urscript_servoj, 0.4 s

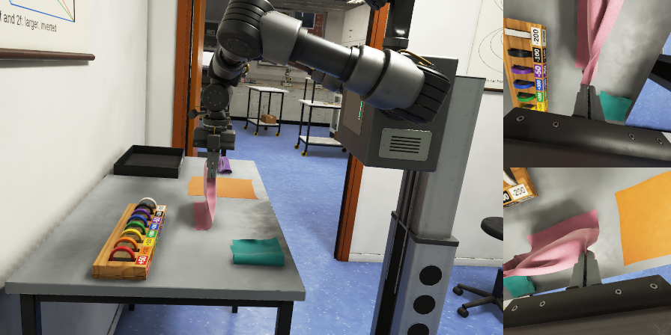R joints 109 17 -118 103 -65 13 -8, 513 -143 167, 0 0 -100, 5 -100 0, 2. L joints 108 4 -115 96 -65 15 95, 505 45 168, 0 0 -100, -100 -5 0, 2. Torso joints 800. Base. Camera 406 1113 464, -1 -97 -25, -100 -1 9
servoj([1.9022, 0.2953, -2.0583, 1.7990, -1.1270, 0.2269, -0.1429]) # right
rq_move(250) # right
servoj([1.8819, 0.0645, -2.0064, 1.6777, -1.1283, 0.2655, 1.6534]) # left
rq_move(251) # left
set_torso([0.800])
set_base([0.000, 0.000, 0.0000])

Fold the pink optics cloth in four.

servoj([1.8624, 0.3079, -2.0804, 1.9055, -1.0903, 0.1344, -0.0606]) # right
rq_move(255) # right
servoj([1.8288, 0.0638, -2.0032, 1.7720, -1.1159, 0.1735, 1.7404]) # left
rq_move(255) # left
